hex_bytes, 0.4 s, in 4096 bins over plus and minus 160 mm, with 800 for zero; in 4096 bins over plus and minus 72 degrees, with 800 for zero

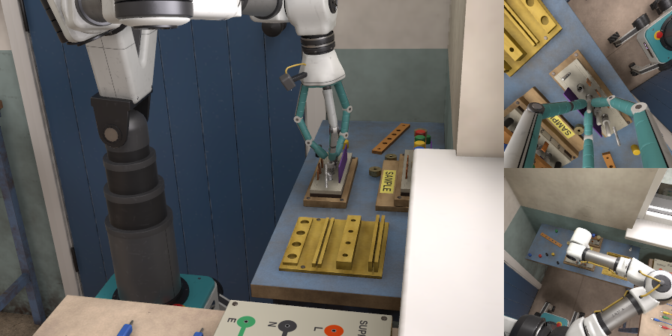R 117 496 1159, 9 100 3, -14 -1 99, 11, tips 0 -9 199, 11 6 199, -12 8 201. Base. Camera 569, -3 41 91, 100 7 0

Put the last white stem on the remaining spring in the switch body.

800800800800800800E6A8007D47FF7FE7FC7F27E87FD7F4800800800
